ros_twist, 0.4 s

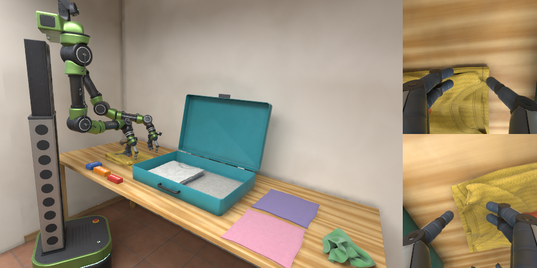R 402 -84 82, 7 9 -99, -35 94 5, 55, tips 0 -37 146, 12 36 146, -12 36 146. L 588 16 82, 8 8 -99, 28 -96 -5, 55, tips 0 37 146, 12 -35 147, -12 -35 147. Base. Camera 75 -1687 636, 47 85 -23, 88 -47 6

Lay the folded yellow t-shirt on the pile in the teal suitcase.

right_twist: {linear: {x: -0.014, y: -0.011, z: 0.002}, angular: {x: -0.11, y: 0.08, z: 0.14}}
right_gripper: {position: 0.055}
right_thumb: {thumb_x: 0.000, thumb_y: 0.000, thumb_z: 0.000}
right_index: {index_x: 0.000, index_y: 0.000, index_z: 0.000}
right_middle: {middle_x: 0.000, middle_y: 0.000, middle_z: 0.000}
left_twist: {linear: {x: -0.014, y: -0.034, z: 0.001}, angular: {x: -0.09, y: 0.11, z: 0.14}}
left_gripper: {position: 0.055}
left_thumb: {thumb_x: 0.000, thumb_y: 0.000, thumb_z: 0.000}
left_index: {index_x: 0.000, index_y: 0.000, index_z: 0.000}
left_middle: {middle_x: 0.000, middle_y: 0.000, middle_z: 0.000}
cmd_vel: {linear: {x: 0.000, y: 0.000}, angular: {z: 0.000}}
